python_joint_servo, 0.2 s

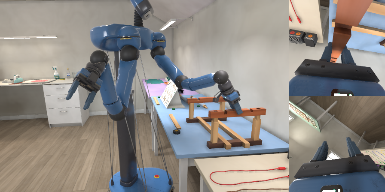R joints 81 29 132 1 -111 -57, 167 -725 1206, 13 -75 -65, 44 63 -64, 60. L joints -34 51 58 -26 -95 60, 686 -72 1035, 41 26 -87, -53 85 0, 32. Torso joints 701. Base. Camera 682 -1190 1371, -45 86 -23, 89 46 -3
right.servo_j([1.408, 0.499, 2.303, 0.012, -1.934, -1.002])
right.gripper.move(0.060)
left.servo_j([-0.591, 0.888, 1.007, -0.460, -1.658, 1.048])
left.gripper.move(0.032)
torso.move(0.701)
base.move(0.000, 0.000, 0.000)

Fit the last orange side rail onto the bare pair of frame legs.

left.servo_j([-0.591, 0.882, 0.986, -0.460, -1.632, 1.061])
left.gripper.move(0.000)
